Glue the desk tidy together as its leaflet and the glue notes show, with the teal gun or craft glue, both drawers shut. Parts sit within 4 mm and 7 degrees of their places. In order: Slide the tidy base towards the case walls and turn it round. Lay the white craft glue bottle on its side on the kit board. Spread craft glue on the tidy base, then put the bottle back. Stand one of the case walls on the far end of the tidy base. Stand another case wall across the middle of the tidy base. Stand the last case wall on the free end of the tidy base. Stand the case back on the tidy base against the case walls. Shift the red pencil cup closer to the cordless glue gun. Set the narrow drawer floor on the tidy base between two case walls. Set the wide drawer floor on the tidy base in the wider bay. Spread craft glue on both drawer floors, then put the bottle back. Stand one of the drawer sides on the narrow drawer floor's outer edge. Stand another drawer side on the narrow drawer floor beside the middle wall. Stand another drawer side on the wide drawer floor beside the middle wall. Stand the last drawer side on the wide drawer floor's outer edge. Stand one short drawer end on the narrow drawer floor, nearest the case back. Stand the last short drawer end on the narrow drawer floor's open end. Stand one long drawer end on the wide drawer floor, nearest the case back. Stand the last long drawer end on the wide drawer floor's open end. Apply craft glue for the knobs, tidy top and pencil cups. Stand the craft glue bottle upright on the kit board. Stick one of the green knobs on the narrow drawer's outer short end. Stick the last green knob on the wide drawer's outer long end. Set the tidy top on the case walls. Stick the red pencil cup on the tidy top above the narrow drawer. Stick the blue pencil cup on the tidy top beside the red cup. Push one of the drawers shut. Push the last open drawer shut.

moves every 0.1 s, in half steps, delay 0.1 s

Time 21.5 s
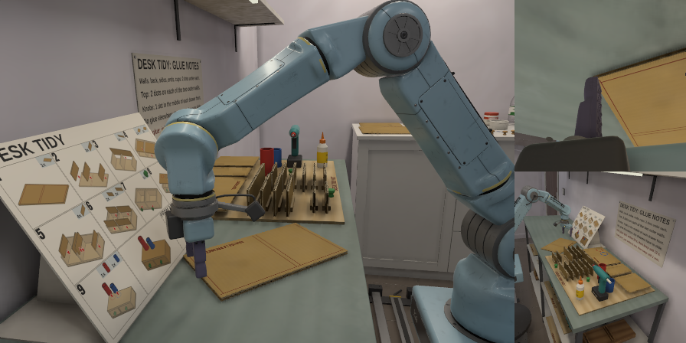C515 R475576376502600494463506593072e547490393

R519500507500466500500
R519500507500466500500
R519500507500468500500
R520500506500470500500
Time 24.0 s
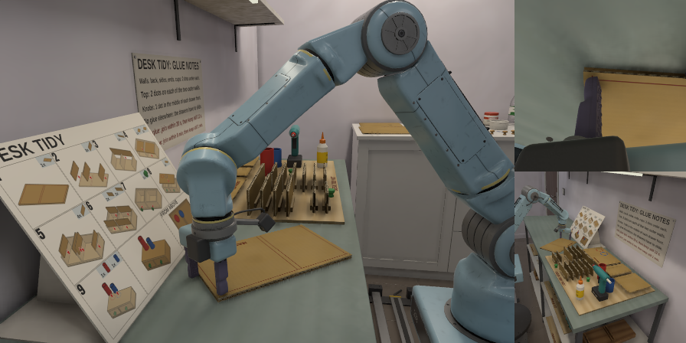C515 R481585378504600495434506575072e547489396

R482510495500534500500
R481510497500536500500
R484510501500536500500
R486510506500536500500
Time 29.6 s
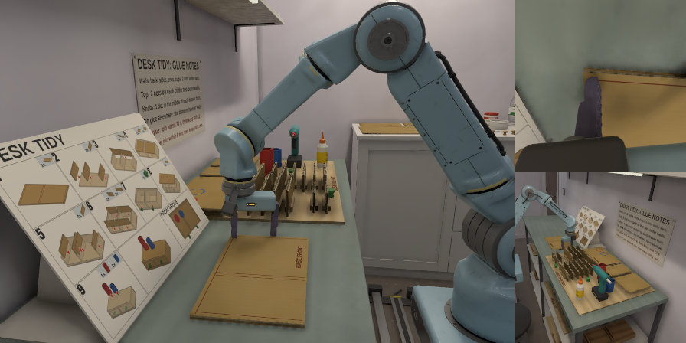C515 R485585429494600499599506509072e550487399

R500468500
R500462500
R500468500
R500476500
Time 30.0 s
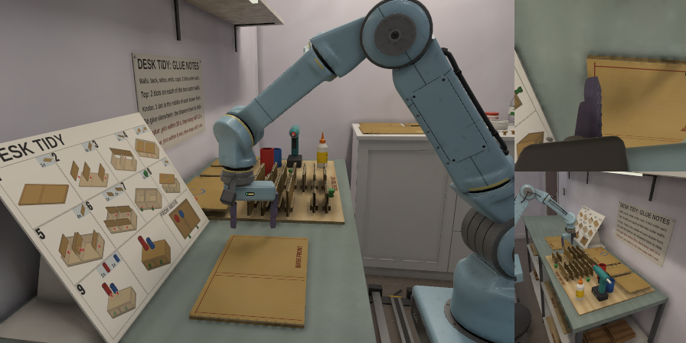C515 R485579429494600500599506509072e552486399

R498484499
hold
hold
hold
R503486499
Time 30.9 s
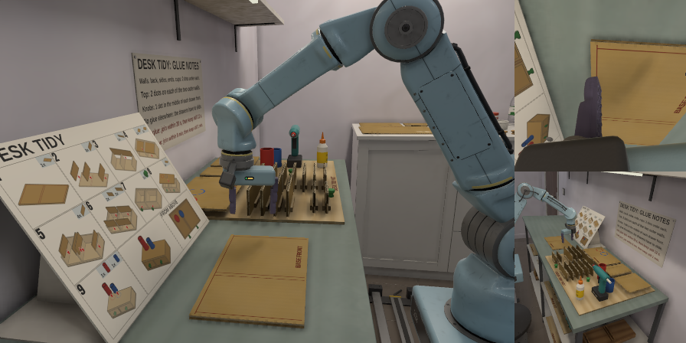C515 R485570429494600500599506509072e556483398

R500468500
R498484499
hold
R500500500
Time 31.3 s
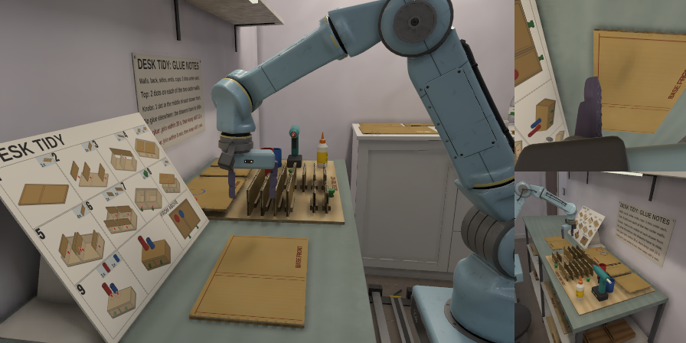C515 R485562429494600500599506509072e559482398

hold
hold
B500494500
B500485500
B500474500
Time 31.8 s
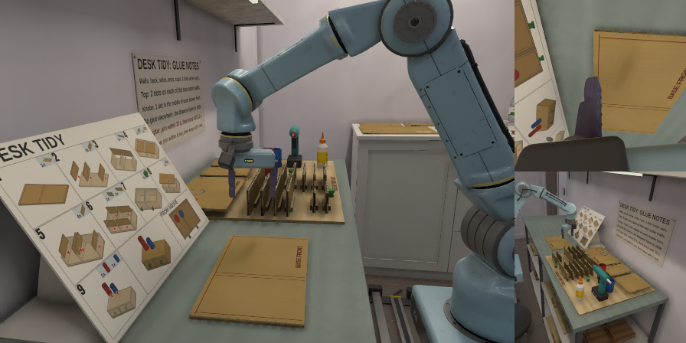C515 R485562430494600500599506509072e559482399

B500463500
B500454501
B500447501
B500442501
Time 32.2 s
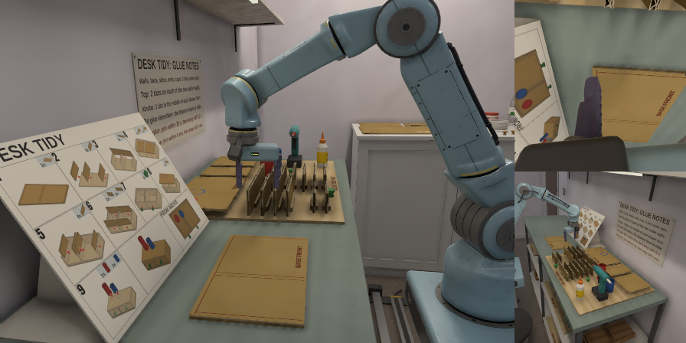C515 R488562447494600500599506509072e562482414

B500438501
B500437500
B500437500
B500438501
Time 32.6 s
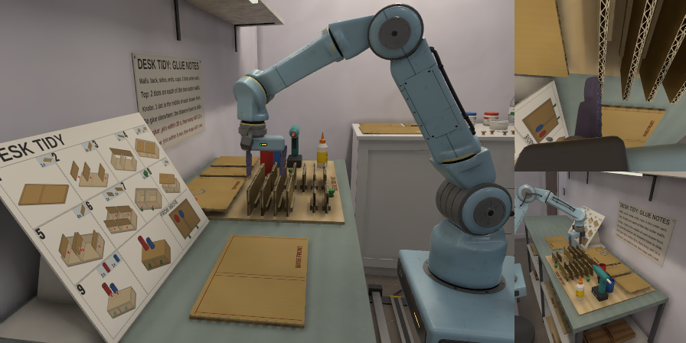C515 R493562473494600500599506509072e567482440

B500443501
B499449501
B499455500
B500464500
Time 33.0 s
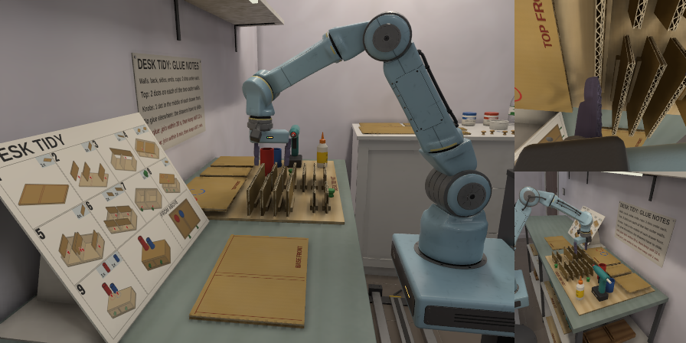C515 R498562497494600499599506510072e572482465

B500474500
B500484501
hold
hold
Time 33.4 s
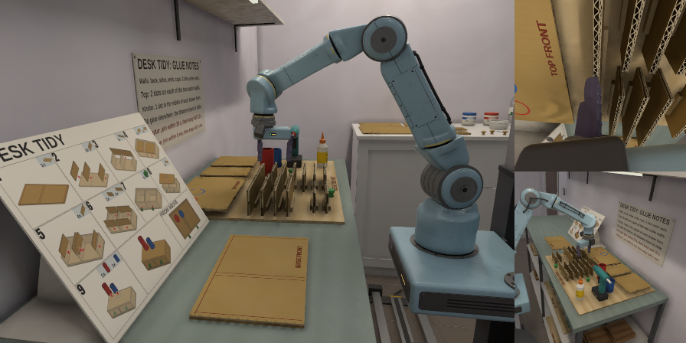C515 R500562507494600499599506510072e574482477

hold
hold
hold
hold
R500498504500494496486
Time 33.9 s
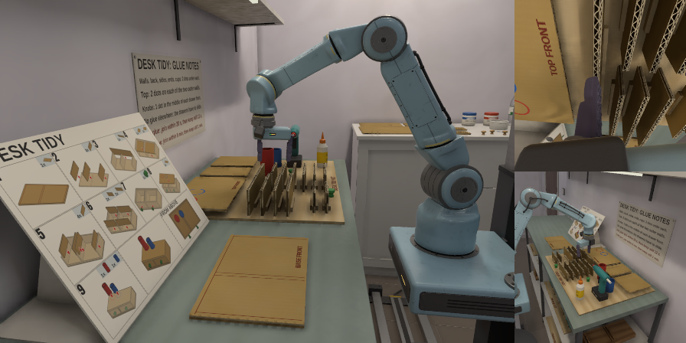C515 R500562506494600500599506510072e574482477

R497494510499488493500
R496490516501480489500
R496486521501472485500
R495486522501470485500
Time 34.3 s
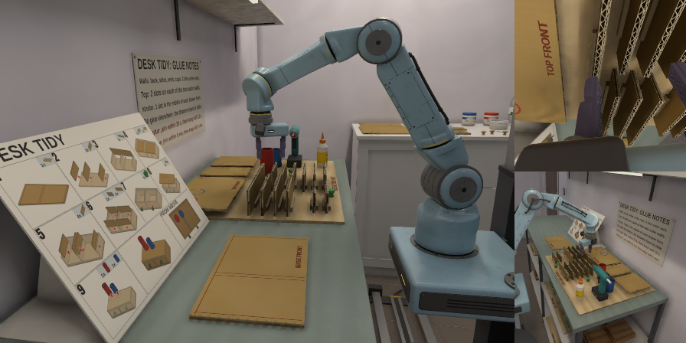C515 R499560509501600500598499521058e572483478

R496486525501468485500
R498484526501468485500
R495484527500466487500
R496484525500466487500
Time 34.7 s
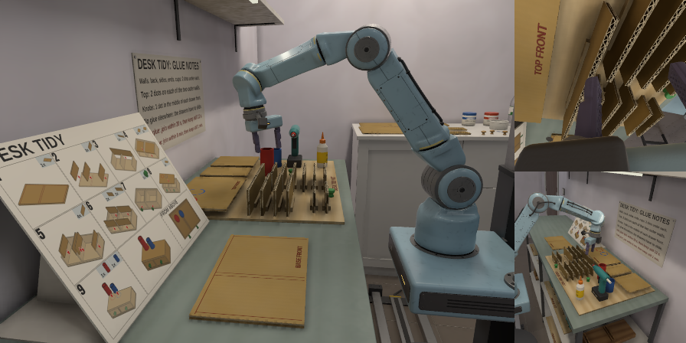C515 R499557515512599501589488544058e566486481

R498484526499466488500
R498486526499466488500
R499484529501464489500
R500482527500464491500
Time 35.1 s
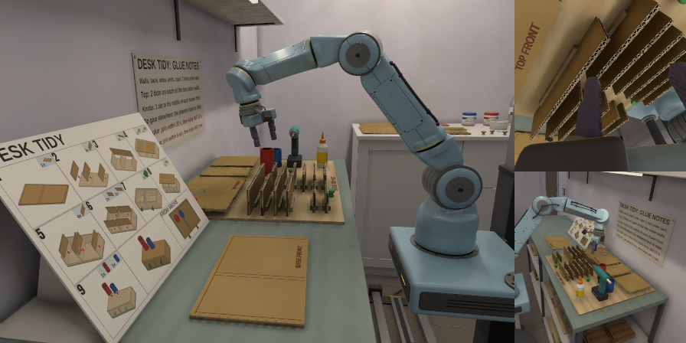C515 R498554521521598505572481566058e563489485

R501484525499466493500
R500484527499466493500
R500484527499464493500
R502484526498464495500
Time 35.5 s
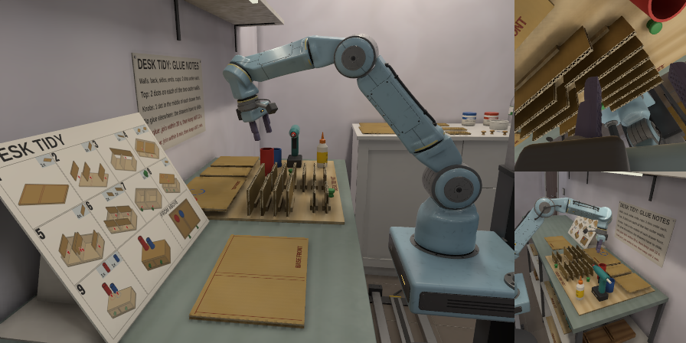C515 R498550526524596511551478583058e561491488

R506484528496464494500
R507484526496466494500
R506484523498466495500
R508484524498464495500
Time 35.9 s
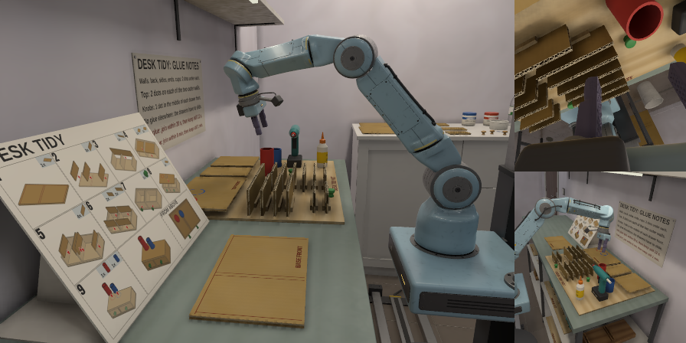C515 R499546532525596515526478594058e561491491

R508484524497464496500
R510484525497464496500
R512484524498464495500
R513488523498464495500
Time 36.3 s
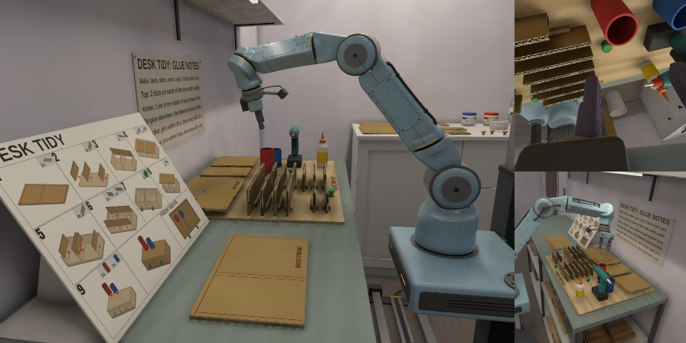C515 R502542538524595521494480598058e564490493

R515488523498464495500
R518486523498464495500
R519486523498466495500
R520486522499466493500
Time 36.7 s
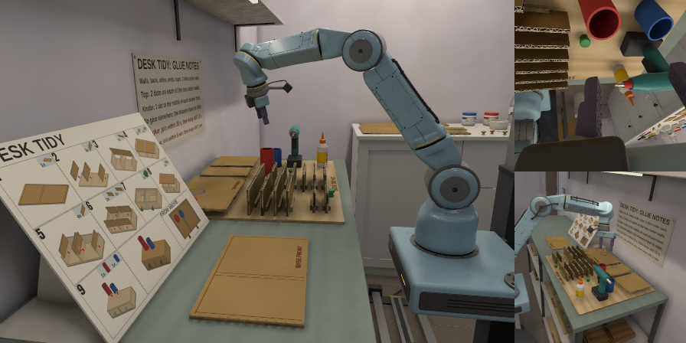C515 R505540543522594525470482594058e567488494

R523486521500464491500
R525488522500466491500
R527490521502466492500
R530490520505466491500
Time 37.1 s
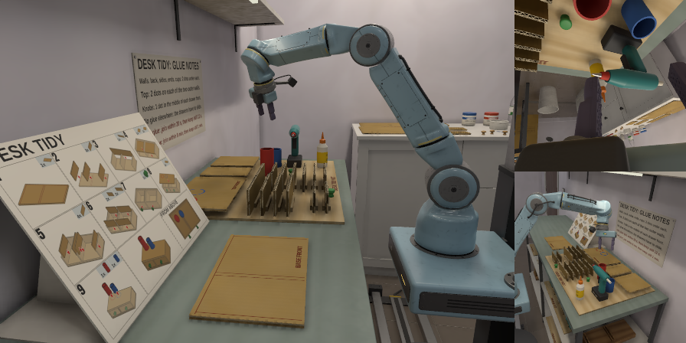C515 R510537548520593530445485582058e572485495

R535490520505466491500
R537492519505466489500
R542494519506466488500
R545496518509468487500
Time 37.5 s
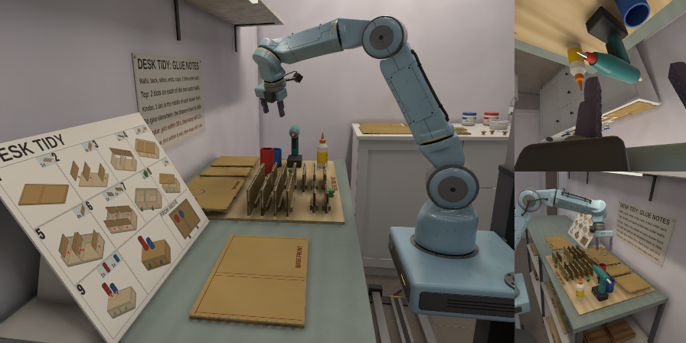C515 R518535552518590539425488564058e580481494

R549498518514470487500
R554500517516470486500
R557504516518472487500
R560508515521474486500
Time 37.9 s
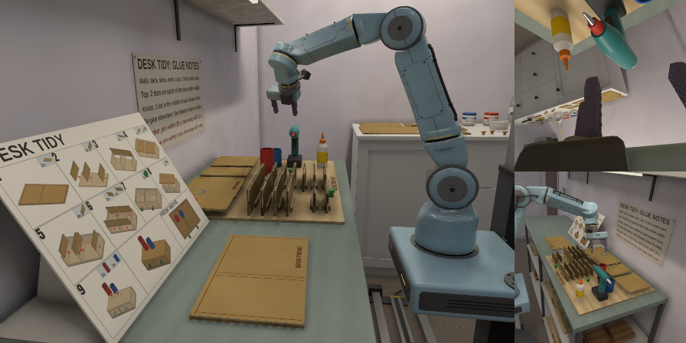C515 R529535556517584552411491544058e590476490

R565514513523476485500
R568522512526480484500
R569532511528482485500
R570548509529484488500
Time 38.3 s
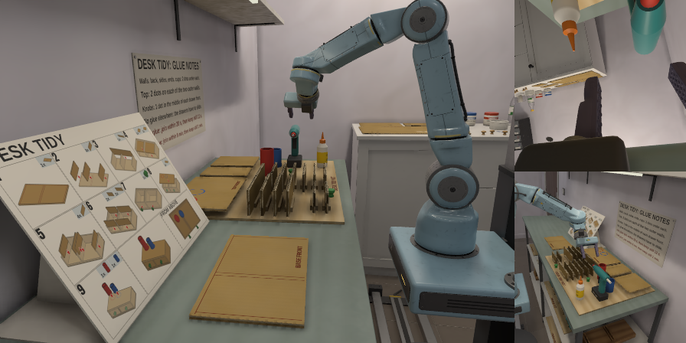C515 R543539558516571569404496527058e601472485

R571562507531486489500
R556576504525490490500
R544588502522494493500
R529590501515498497500
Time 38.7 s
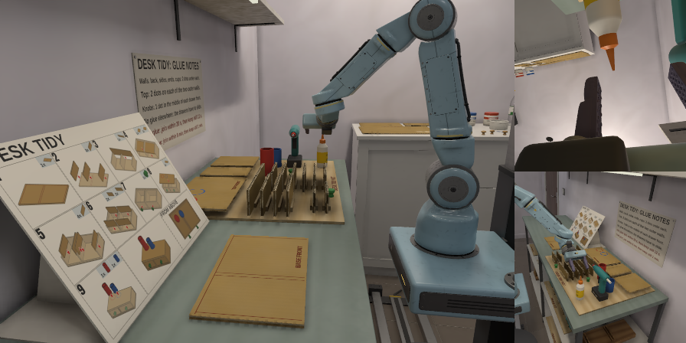C515 R557554560514555583401499517058e604472484

R515584501507498499500
R506566501503498499500
R502544501
R501524498
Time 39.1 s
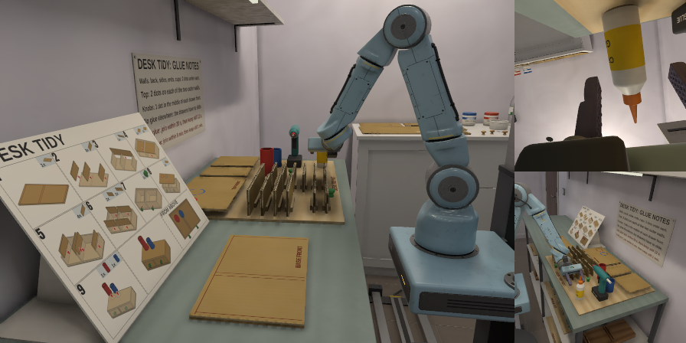C515 R560570560513550586401500515058e592475489

hold
R500500500
hold
R501500503
R502508514
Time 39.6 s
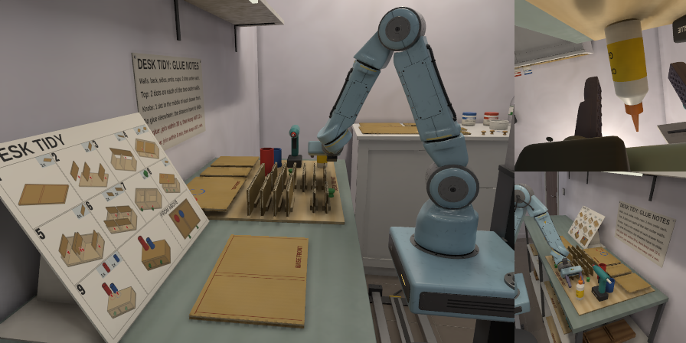C515 R561572560513550586401500515058e589476490

R502516526
R505522534
R504522536
R500520536
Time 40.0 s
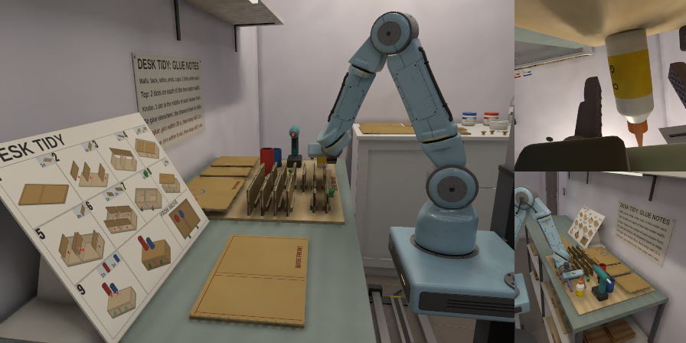C515 R561576566513550586401500515058e586478494

R496516529
R492512520
R491508513
hold
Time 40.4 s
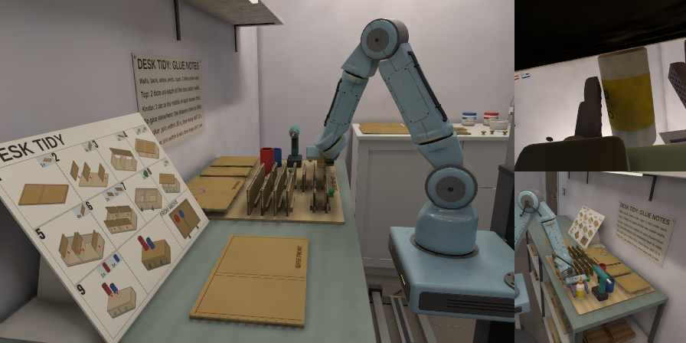C515 R560579571513550586401500516058e581481498

hold
R500500500500500500477
hold
hold
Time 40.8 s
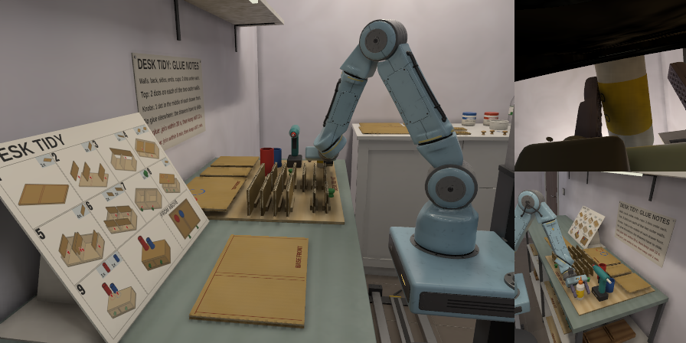C515 R560579572513550586401500516054e581482499

hold
hold
R500500500500500500495
hold
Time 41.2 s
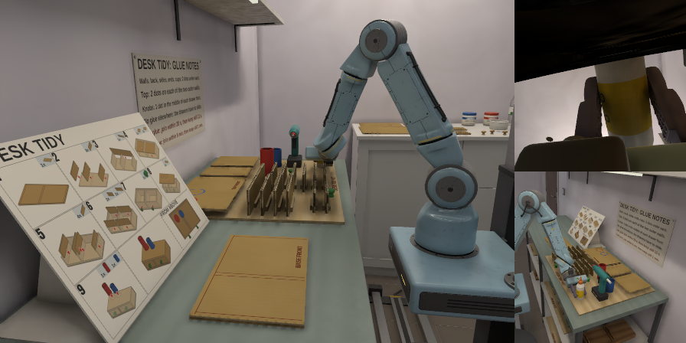C515 R560579572513550586401500516037e581482499

hold
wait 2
R500496500493500501500
R500492500486500502500
R500490500478500504500
